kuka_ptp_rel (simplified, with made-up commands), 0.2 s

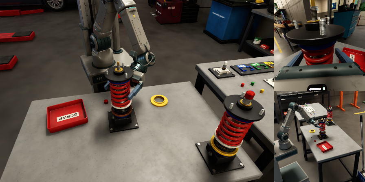R joints -11 29 3 118 -99 71 -35, 603 -86 181, 51 -84 -21, -85 -52 1, 110. Torso joints 371. Base. Camera 1134 -256 618, -71 34 -62, 43 90 0

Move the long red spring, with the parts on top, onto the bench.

PTP_REL {A1 -0.02, A2 0.44, A3 -0.06, A4 -0.10, A5 -0.17, A6 0.04, A7 0.38}
GRIP(69.7)
